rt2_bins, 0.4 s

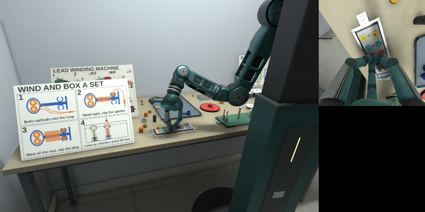R 110 376 42, 0 0 -100, 73 -68 0, 0, tips 0 -7 153, 7 4 152, -7 4 152. Base. Camera -623 534 468, 91 -13 -40, -13 -99 1

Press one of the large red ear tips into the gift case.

0 128 128 128 128 128 128 255 128 132 126 122 125 124 135 125 124 128 128 128
